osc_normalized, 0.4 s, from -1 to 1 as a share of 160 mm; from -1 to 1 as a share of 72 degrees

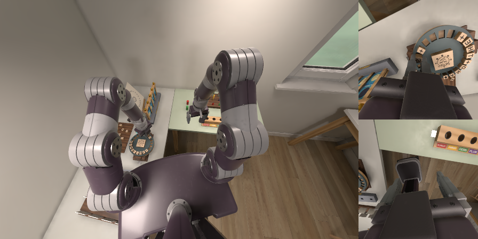R 358 -208 1008, 0 0 -100, 0 -100 0, 94. L 385 121 892, 0 0 -100, -64 77 0, 16. Base. Camera 9 -16 1645, 50 -12 -86, -23 -97 0

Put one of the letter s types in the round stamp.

[0.000, 0.000, 0.000, 0.000, 0.000, 0.000, -1.00, -0.001, -0.001, -0.062, 0.000, 0.000, 0.000, 1.00, 0.000, 0.000, 0.000]
